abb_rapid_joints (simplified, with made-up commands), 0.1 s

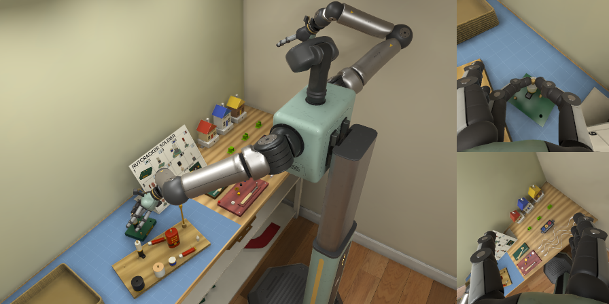R joints 48 124 -11 129 -71 20 -100, 403 -482 628, 63 -11 -77, -58 -73 -36, 126, tips 0 -75 145, 23 74 147, 0 74 147, -23 74 147. L joints 64 44 -98 77 -40 -60 -117, 660 439 123, 53 56 -64, 72 -70 -2, 4, tips 0 12 144, 23 -84 142, 0 -10 145, -23 -84 142. Torso joints 935. Base. Camera -372 1019 1366, 48 -60 -64, -80 -60 -4
T_ROB_R: MoveAbsJ [48.0,124.4,-10.7,129.2,-71.1,20.2,-100.5], v10, fine, tool0;
T_ROB_R: g_MoveTo 126.1;
T_ROB_R: Set_thumb [0.0,-75.3,145.1];
T_ROB_R: Set_index [23.0,73.6,146.7];
T_ROB_R: Set_middle [0.0,73.6,146.7];
T_ROB_R: Set_ring [-23.0,73.6,146.7];
T_ROB_L: MoveAbsJ [64.2,44.5,-98.4,76.8,-40.1,-59.8,-116.9], v10, fine, tool0;
T_ROB_L: g_MoveTo 4.3;
T_ROB_L: Set_thumb [0.0,12.4,143.8];
T_ROB_L: Set_index [23.0,-83.9,142.1];
T_ROB_L: Set_middle [0.0,-9.6,144.7];
T_ROB_L: Set_ring [-23.0,-83.9,142.1];
Set_torso [935.0];
Set_base [0.0,0.0,0.0];

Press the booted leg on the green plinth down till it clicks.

T_ROB_R: MoveAbsJ [48.5,124.5,-11.0,129.3,-71.2,20.4,-100.6], v20, fine, tool0;
T_ROB_L: MoveAbsJ [64.8,45.6,-96.9,78.7,-42.5,-60.2,-116.1], v80, fine, tool0;
T_ROB_L: g_MoveTo 5.8;
T_ROB_L: Set_thumb [0.0,13.5,143.9];
T_ROB_L: Set_index [23.0,-85.6,141.2];
T_ROB_L: Set_middle [0.0,-9.7,144.5];
T_ROB_L: Set_ring [-23.0,-85.6,141.2];
Set_base [0.0,-0.1,0.0];
